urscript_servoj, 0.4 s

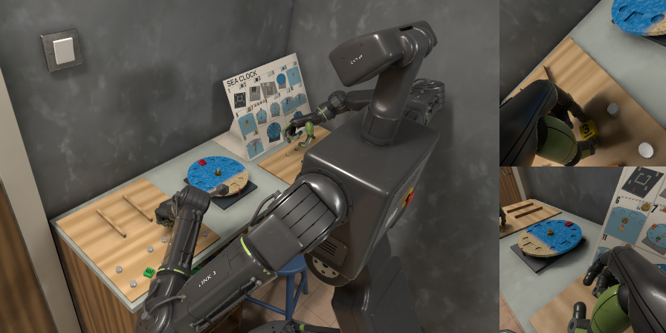R joints -5 85 -19 96 147 -47 -42, 375 -345 96, -20 61 -76, 91 40 9, 13, tips 17 27 107, 17 67 108, 6 43 74, -10 40 66, -21 39 60. L joints 26 43 -48 122 22 -75 46, 425 151 25, 0 -1 -100, -98 20 0, 12, tips 15 -28 125, 15 -67 125, 6 -43 74, -10 -40 66, -21 -39 59. Torso joints 445. Base. Camera -164 679 864, 45 -65 -61, -77 -63 9
servoj([-0.0958, 1.4895, -0.3370, 1.6783, 2.5691, -0.8233, -0.7391]) # right
rq_move(221) # right
set_thumb([0.017, 0.027, 0.107]) # right
set_index([0.017, 0.067, 0.108]) # right
set_middle([0.006, 0.043, 0.074]) # right
set_ring([-0.010, 0.040, 0.066]) # right
set_little([-0.021, 0.039, 0.060]) # right
servoj([0.4455, 0.7517, -0.8371, 2.1361, 0.3872, -1.3173, 0.8093]) # left
rq_move(224) # left
set_thumb([0.015, -0.028, 0.125]) # left
set_index([0.015, -0.067, 0.125]) # left
set_middle([0.006, -0.043, 0.074]) # left
set_ring([-0.010, -0.040, 0.066]) # left
set_little([-0.021, -0.039, 0.059]) # left
set_torso([0.445])
set_base([0.000, 0.000, 0.0000])

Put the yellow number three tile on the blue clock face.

rq_move(219) # right
set_index([0.018, 0.067, 0.108]) # right
set_middle([0.006, 0.044, 0.074]) # right
rq_move(255) # left
set_thumb([0.015, -0.038, 0.123]) # left
set_index([0.016, -0.058, 0.124]) # left
set_middle([0.006, -0.043, 0.072]) # left
set_ring([-0.010, -0.040, 0.064]) # left
set_little([-0.021, -0.039, 0.058]) # left
set_base([0.000, 0.000, 0.0001])
